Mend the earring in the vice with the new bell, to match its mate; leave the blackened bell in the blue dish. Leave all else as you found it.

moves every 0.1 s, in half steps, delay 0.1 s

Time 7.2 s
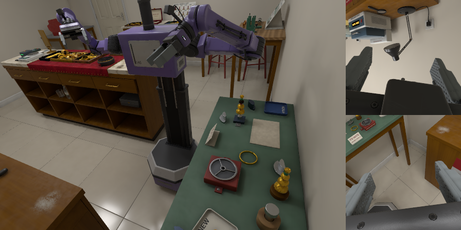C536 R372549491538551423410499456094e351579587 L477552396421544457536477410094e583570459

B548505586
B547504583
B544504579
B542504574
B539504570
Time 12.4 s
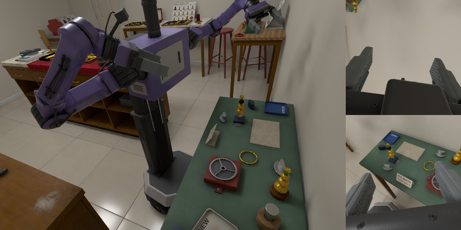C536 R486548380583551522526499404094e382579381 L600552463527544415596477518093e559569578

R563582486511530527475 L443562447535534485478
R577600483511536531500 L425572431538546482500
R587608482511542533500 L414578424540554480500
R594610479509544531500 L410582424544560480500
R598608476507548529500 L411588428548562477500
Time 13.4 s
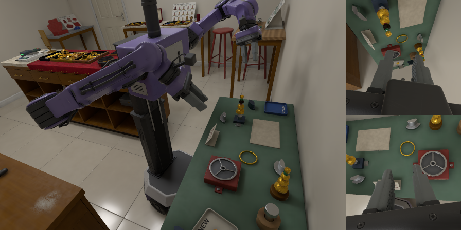C536 R517583371564576489474509404030e403565360 L573581440495584445572465440032e572539554

R615544461481538490500e634496451 L456578440562568474500
R597528467481530488500 L466566441558562474500
R572516475485522487500 L474554442554554477500
R543506486 L481538450542542482500
R522500494 L488526461531530487500
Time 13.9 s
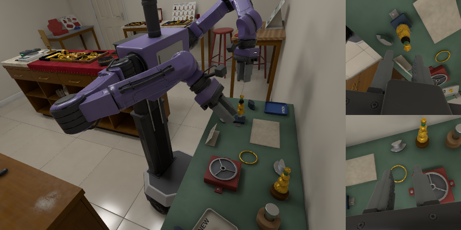C536 R537592364562571466452501412030e426563350 L564596429495599485532488406032e573525519

L494514476518516494500
L497506490508508497500
hold
hold
hold
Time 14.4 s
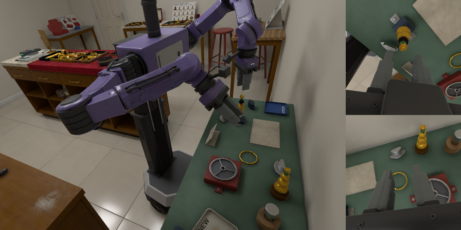C536 R540592363563569463449500414030e429563350 L563599424500600500519500402032e570523505

hold
L500514500500538500495
L500528500500576500500
L502546502500610500500
L502552500500624500500
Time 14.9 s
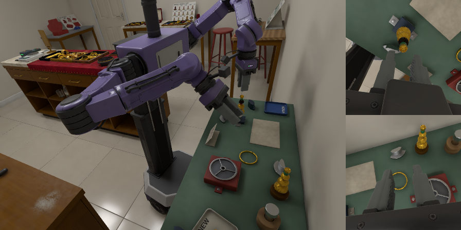C536 R540592363563569463449500414030e429563350 L563601424500600500498500400027e571524505

L500552500500628500500
L500544500500630500500
L500534500500630500500
L500524500500624500500
L500514500500592500500
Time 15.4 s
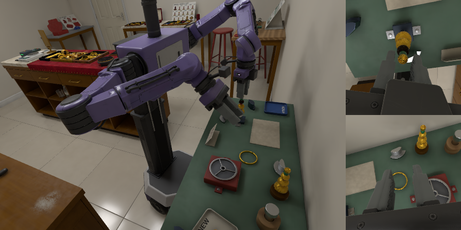C536 R540592363563569463449500414030e429563350 L563610424500600500423500436027e574530503

hold
hold
hold
hold
hold
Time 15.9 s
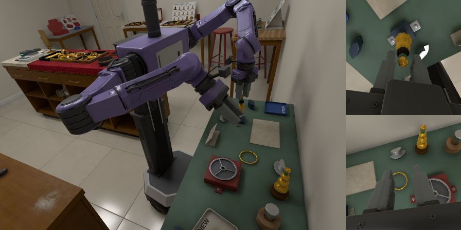C536 R540592363563569463449500414030e429563350 L563611424500600500407500463027e575531503

L500500502500500500493
hold
L500500500500500500493
hold
L500500500500500500494
hold
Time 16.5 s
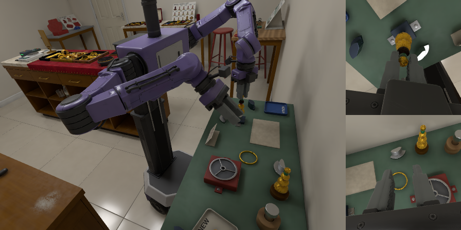C536 R540592363563569463449500414030e429563350 L563611424500600500407500463016e575531503

L500500500500500500494
Le511516505
Le523540508
Le533560511
Le537574512
L500500500498482500500e533572511
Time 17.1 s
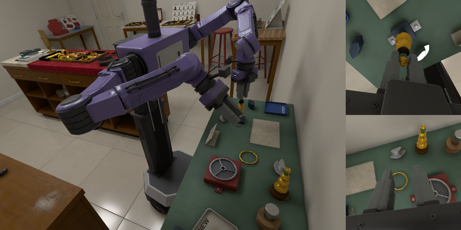C536 R540592363563569463449500414030e429563350 L563611424500600501407500463016e577535504

L500500500498440500500
L500498500498396500500
L500498500498364500500
L500498500500350500500e506520501
L500498500500346500500
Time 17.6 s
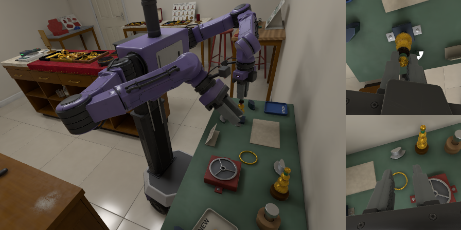C536 R540592363563569463449500414030e429563350 L563611424500600500430500429016e582545505

L500498500500344500500
L500498500500344500500
L500498500500344500500
L500498500500344500500
L500498500500344500500
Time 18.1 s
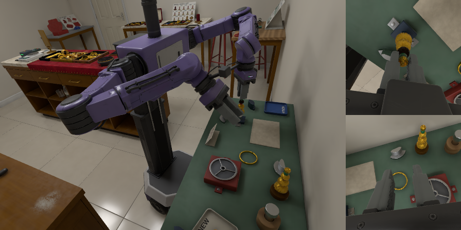C536 R540592363563569463449500414030e429563350 L563611424500600500525500403016e583548505

L500498500500344500500e506522501
L500498500500344500500
L500498500500344500500
L500498500500342500500
L500498500500342500500
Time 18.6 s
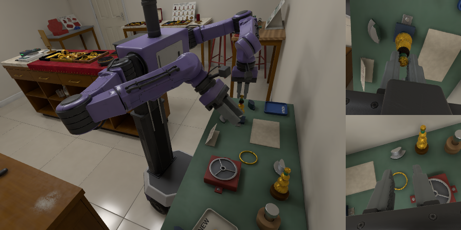C536 R540592363563569463449500414030e429563350 L563611424500600500596500472016e584552505

L500498500500342500500
L500498500500344500500e504528498
L500498500500344500500
L500498500500344500500
L500498500500344500500
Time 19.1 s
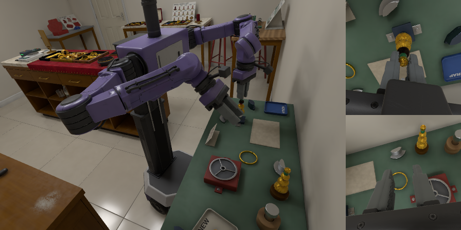C536 R540592363563569463449500414030e429563350 L563611424499600500579500561016e584556505

L500498500500344500500
L500498500500344500500
L500498500500344500500
L500498500500344500500
L500498500500344500500e502538496
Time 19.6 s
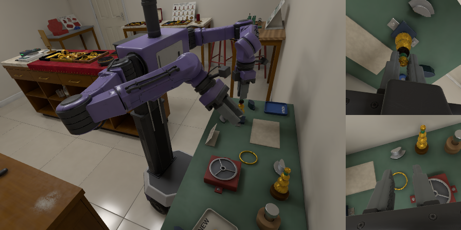C536 R540592363563569463449500414030e429563350 L563611424500600500478500597016e585562505

L500498500500344500500
L500498500500344500500
L500498500500344500500
L500498500500344500500
L500498500500348500500e491570485
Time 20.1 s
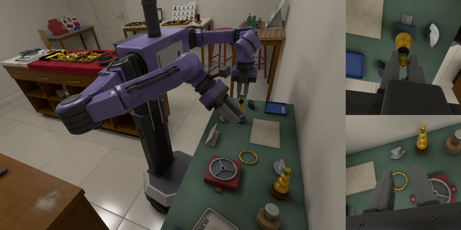C536 R540592363563569463449500414030e429563350 L563611424500600500405500530016e585569504

L500498500500360500500
L500498500498370500500
L500498500498398502500
L498500498496434502500
L500500498
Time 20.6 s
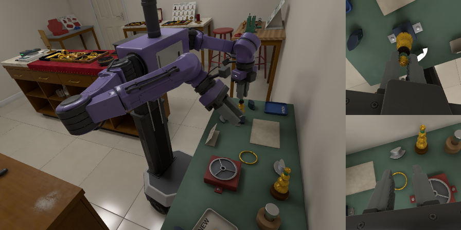C536 R540593363563569463449500414030e429563350 L563611424502600502414502449016e581586500

hold
hold
hold
L500500500500502502510
hold
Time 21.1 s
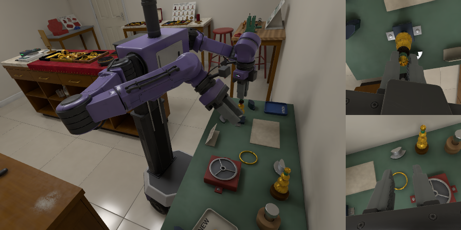C536 R540592364563569463449500414030e429563350 L563611424500600500427500432016e579590499

hold
L500500500500530500500
L500500500500574498500
L500500500498616498500
L498500500500642500500
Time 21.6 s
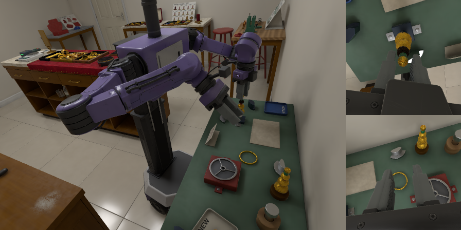C536 R540592363563569463449500414030e429563350 L563611424500600500419500442026e580590499

L500500500500652500500
L500498500500654500500
L500498500500654500500
L500498502500656500500
L500500502500656500500
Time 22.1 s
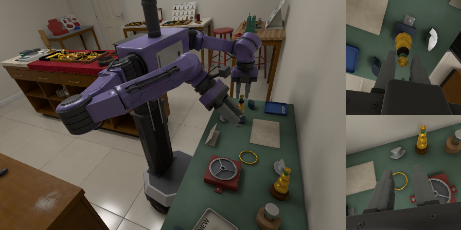C536 R540592363563569463449500414030e429563350 L563611424500600500403500525026e582583501

L500500500500656500500e509464511
L500500500500656500500
L500500500500656500500
L500500500500656500500
L500498500500656500500
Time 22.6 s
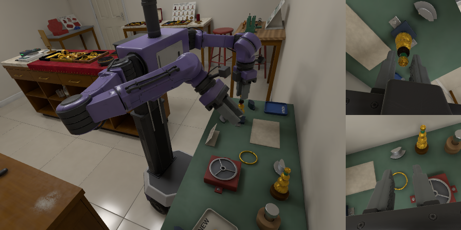C536 R540592363563569463449500414030e429563350 L563611424500600500482500598026e584575503

L500498500500656500500e502468504
L500498500500654500500
L500500500500654500500
L500500502500656500500
L500500502500656500500
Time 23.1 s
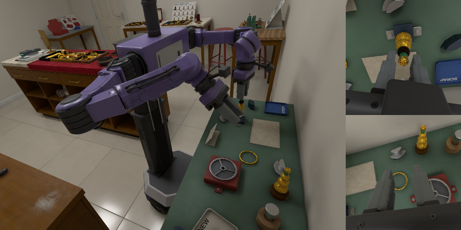C536 R540592363563569463449500414030e429563350 L563611424500600500575500566026e585568504

L500498500500656500500
L500500500500656500500
L500500500500656500500e498472502
L500500500500656500500
L500500500500656500500
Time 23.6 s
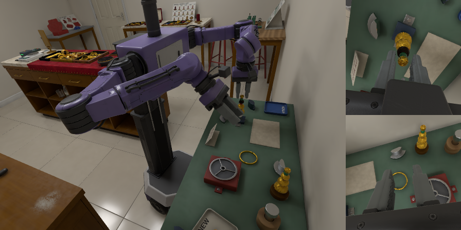C536 R540592363563569463449500414030e429563350 L563611424500600500595500468026e585561505

L500498500500656500500
L500498500500656500500
L498500500500656500500e496476500
L500500500500656500500
L500500500502656500500
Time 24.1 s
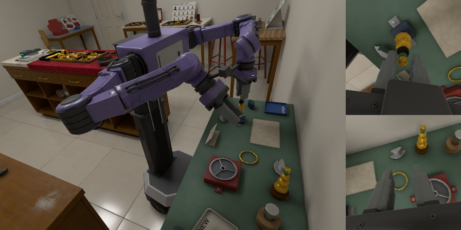C536 R540592363563569463449500414030e429563350 L563611424500600500521500402026e584555505

L500500500502656500500
L500498500500656500500e496482498
L500500502500656500500
L500498502500628500500
L500500502500584500500
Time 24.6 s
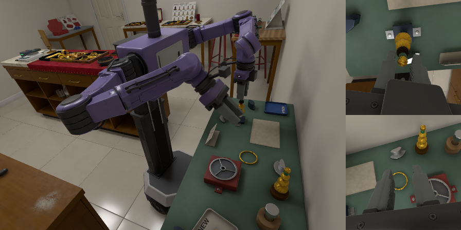C536 R540592363563569463449500414030e429563350 L563611424500600500434500425026e583551505

hold
hold
hold
hold
L500500500500500500496
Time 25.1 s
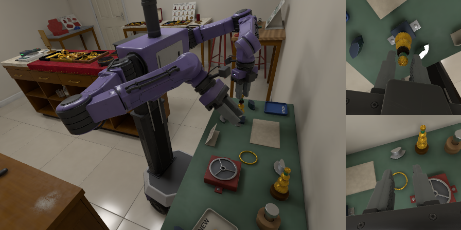C536 R540592363563569463449500414030e429563350 L563611424500600500407500463026e583550505

hold
L500500500500500500496
hold
L500500500500500500496
hold
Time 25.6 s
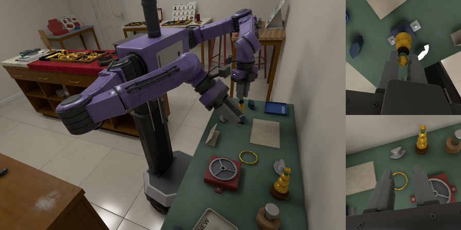C536 R540592363563569463449500414030e429563350 L563611424500600500407500463018e583550505

L500498500500500500496
hold
L500498500500498500500
L500498500500470500500
L500498500500426500500
L500498500500384500500
L500498500500358500500e506524501
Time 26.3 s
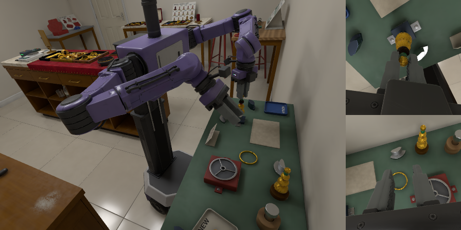C536 R540592363563569463449500414030e429563350 L563611424500600500410500457016e583550505

L500498500500348500500
L500498500500346500500
L500498500500344500500
L500498500500344500500
L500498500500344500500
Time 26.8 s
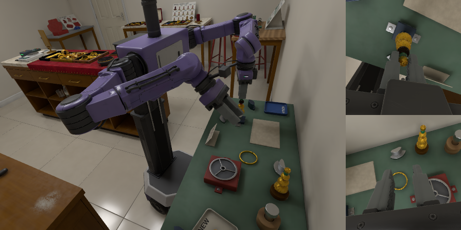C536 R540592363563569463449500414030e429563350 L563611424500600500490500400016e584554505

L500498500500344500500e504530500
L500498500500344500500
L500498500500344500500
L500498500500344500500
L500498500500344500500
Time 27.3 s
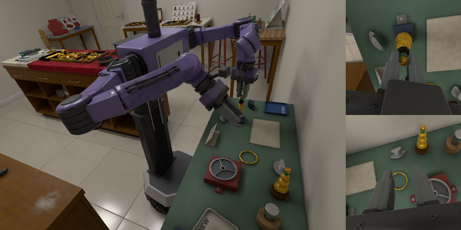C536 R540592363563569463449500414030e429563350 L563611424500600500581500441016e585559505

L500498500500344500500e502534498
L500498500500344500500
L500498500500344500500
L500498500500342500500
L500498500500342498500
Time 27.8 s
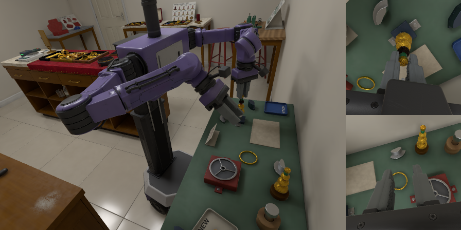C536 R540592363563569463449500414030e429563350 L563611424499600500592500539016e585565504

L500498500500344500500e497538494
L500498500500344500500
L500498500500344500500
L500498500500344500500
L500498500500344500500
